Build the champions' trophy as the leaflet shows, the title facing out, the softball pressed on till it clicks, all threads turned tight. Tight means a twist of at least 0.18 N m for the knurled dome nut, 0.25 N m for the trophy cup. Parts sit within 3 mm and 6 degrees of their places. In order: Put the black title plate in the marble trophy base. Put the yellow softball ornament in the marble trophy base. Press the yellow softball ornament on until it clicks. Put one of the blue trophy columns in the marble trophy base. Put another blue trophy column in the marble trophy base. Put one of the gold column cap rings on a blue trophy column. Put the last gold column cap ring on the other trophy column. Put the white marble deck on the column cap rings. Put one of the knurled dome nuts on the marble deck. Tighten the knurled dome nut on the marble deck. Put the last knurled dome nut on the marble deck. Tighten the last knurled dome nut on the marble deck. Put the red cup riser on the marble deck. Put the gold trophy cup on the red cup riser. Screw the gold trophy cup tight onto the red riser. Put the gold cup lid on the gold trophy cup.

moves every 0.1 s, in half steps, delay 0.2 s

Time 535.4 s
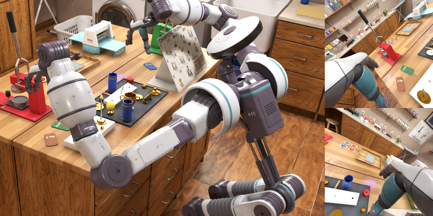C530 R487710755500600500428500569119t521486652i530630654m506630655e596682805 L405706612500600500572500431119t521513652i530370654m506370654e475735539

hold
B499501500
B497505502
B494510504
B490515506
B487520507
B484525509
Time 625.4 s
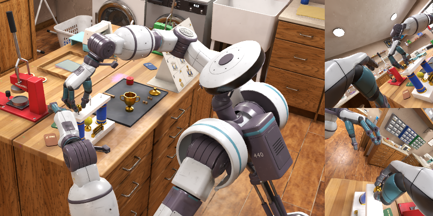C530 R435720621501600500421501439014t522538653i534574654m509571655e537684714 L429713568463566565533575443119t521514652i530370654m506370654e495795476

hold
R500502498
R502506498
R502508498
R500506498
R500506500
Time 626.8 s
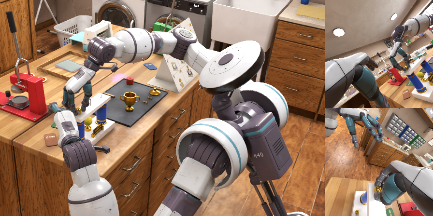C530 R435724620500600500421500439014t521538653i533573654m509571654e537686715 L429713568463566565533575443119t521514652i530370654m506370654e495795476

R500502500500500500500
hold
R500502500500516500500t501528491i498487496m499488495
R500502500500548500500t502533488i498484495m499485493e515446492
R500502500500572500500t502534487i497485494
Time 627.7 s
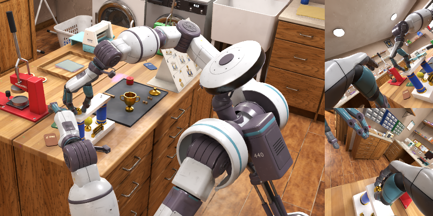C530 R435724621500600499401500487013t521539653i534572654m508571655e537676711 L429713567463566565533575443119t521514652i530370654m506370654e495795476

R500500498502598498500
R500500498502600498500e454452410
R500500498502600500500
R502500498502600500500e451472403
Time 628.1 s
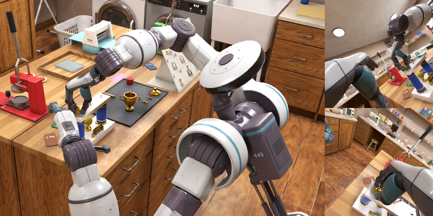C530 R436724621500600499415501553013t521539653i535572654m510572655e529667696 L429713568463566565533575443119t521514652i530370654m506370654e495795476

R502500498502600498500
R502500498502598498500e452498409
R502500498502570498500
R502500498502532498500t503533487
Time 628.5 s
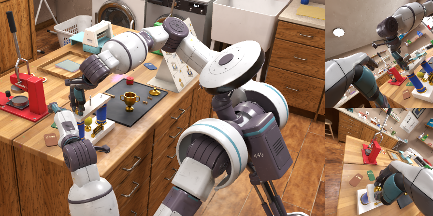C530 R436725621499600499472501596013t521539653i535572654m510572655e519665678 L429713568463566565533575443119t521514652i530370654m506370654e495795476

hold
R502500500
R500500500500500500500
hold
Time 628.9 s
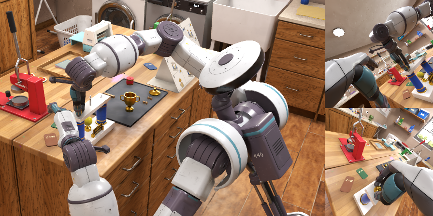C530 R436725621500600500495500600013t521539653i535572654m510572655e517665674 L429713568463566565533575443119t521514652i530370654m506370654e495795476

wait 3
Rt502517495i498492497m498491496
Rt500499500i500499500m500499500
R498498498i500501500m500501500
R497496493498492500500m501501500
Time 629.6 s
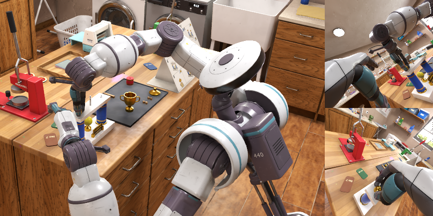C530 R436724621500600501495499600014t522538653i535573654m509572655e517665674 L429713568463566565533575443119t521514652i530370654m506370654e495795476

R497496493498454500500t499500500i500501500m500501500
R498496498500412500500m500500499e541492573
R500498500500388502500t500496500i499504499m500502499
R502498498500384502500t500493500i500509499m500509498e558516606
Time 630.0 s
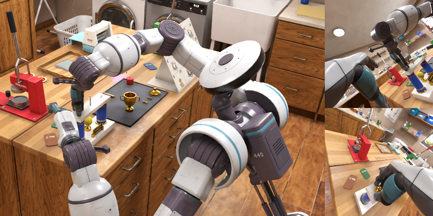C530 R435724620501600500464500593019t521537653i536575655m510576656e521664681 L429713568463566565533575443119t521514652i530370654m506370654e495795477

R502500500498386500500t500495500i499508500m499510498
R502500500498388500500t500498500m499508499e556550606
R499502504496394501500t500501500m499501500e550552591
R501500504496402501500i499500500m500498501e541552573
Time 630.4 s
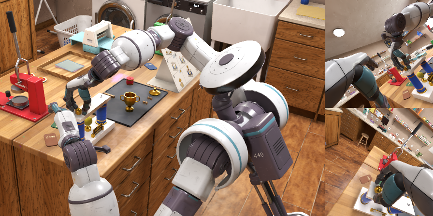C530 R436724620501600501406500535033t521531653i535584654m509586654e532670702 L429713567463566565533575443119t521514652i530370654m506370654e495795476

R501500504496410499500
R499500504496416499500e513570545
R497504504496418499500
R498502502498418500500
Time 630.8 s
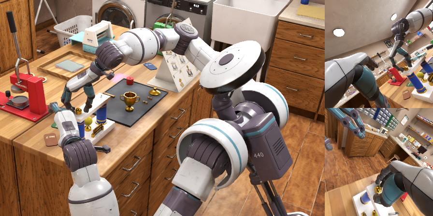C530 R436724620500600501405501469032t521532653i534584654m509584655e537682714 L429713568463566565533575443119t521514652i530370654m506370654e495795476

R498504502498418498500
R498502502498418498500e466564484
R498502502498418498500e460546471
R500502500499416496500e454534458
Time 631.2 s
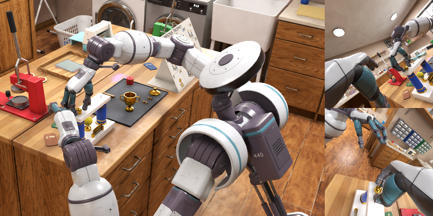C530 R436724621499600501439500421032t521532653i534584654m509584655e533697714 L429713568463566565533575443119t521514652i530370654m506370654e495795476

R500504500499412496500
R498500500501404496500
R498502498501406496500t500502500i500499500m500498500e431514412
R499502496501438496500t500505500i500495500m500494500
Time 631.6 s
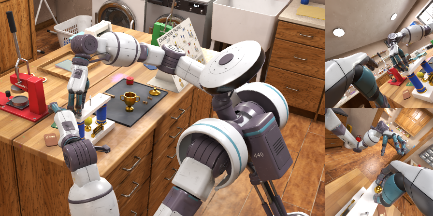C530 R436724621499600500499500400032t521532653i534584654m509584655e522704703 L429713568463566565533575443119t521514652i530370654m506370654e495795476

Rt500508500i500492500m500491500
Rt500504500i500496500m500495500
R502500500502510498500t500499500i500495500m500495500
R500502498502550498500t501506498i500497499m500496498e532494544
